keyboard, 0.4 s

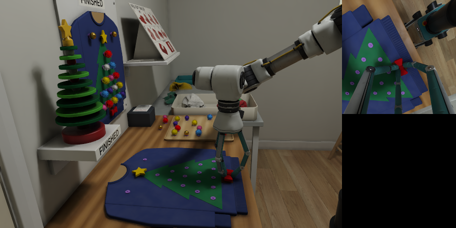R 148 429 661, -2 100 -3, 36 -2 -93, 9, tips 0 -7 199, 16 10 200, -7 1 199. Base. Camera 1281, -2 32 95, 100 6 0

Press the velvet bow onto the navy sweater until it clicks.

> a2 r2 q6 x9 index 1 -1 -1 middle 0 1 0
